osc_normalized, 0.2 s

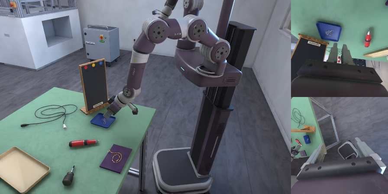R 229 -393 372, 43 5 -90, -49 -83 -28, 94. L 560 181 105, 54 -28 -79, 48 88 1, 17. Base. Camera 490 962 693, -13 -84 -53, -99 13 4

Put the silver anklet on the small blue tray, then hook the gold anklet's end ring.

[0.001, 0.004, 0.001, 0.000, 0.000, 0.000, -1.00, -0.064, 0.271, 0.002, -0.008, -0.018, 0.098, 0.65, 0.000, 0.000, 0.000]
